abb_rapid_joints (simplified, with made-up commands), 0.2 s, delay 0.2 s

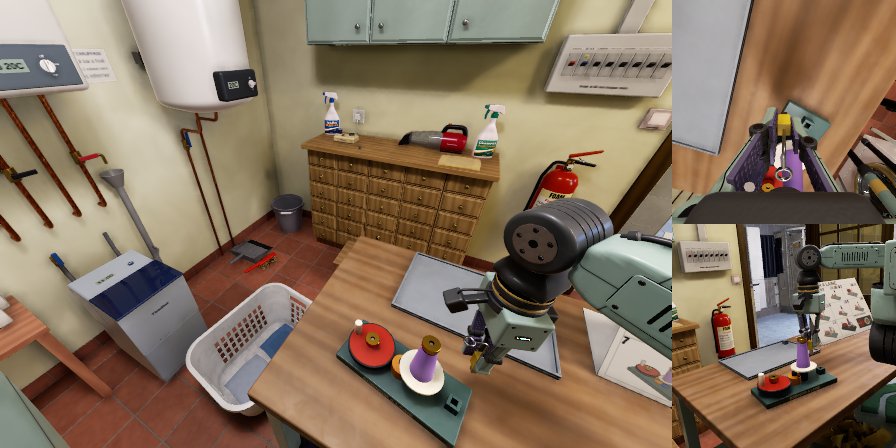R joints 83 110 -67 133 119 -93 125, 536 -56 949, 1 -1 -100, -94 -34 -1, 16. Torso joints 607. Base. Camera 233 43 1355, 72 40 -57, 49 -87 0
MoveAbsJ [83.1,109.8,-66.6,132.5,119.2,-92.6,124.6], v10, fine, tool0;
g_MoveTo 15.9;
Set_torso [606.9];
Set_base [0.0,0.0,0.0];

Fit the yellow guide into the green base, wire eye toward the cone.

MoveAbsJ [88.5,110.8,-63.3,141.2,123.4,-89.1,156.5], v200, fine, tool0;
g_MoveTo 10.0;
